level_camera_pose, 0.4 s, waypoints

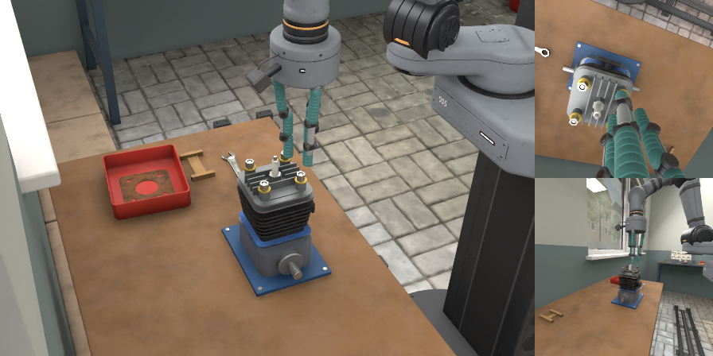R 53 616 880, 0 100 0, 99 0 -11, 26. Base. Camera 852, 0 61 80, 100 0 0
R513654470500600500599500489026 B500500500

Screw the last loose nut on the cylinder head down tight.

R513640470500600500591500541073
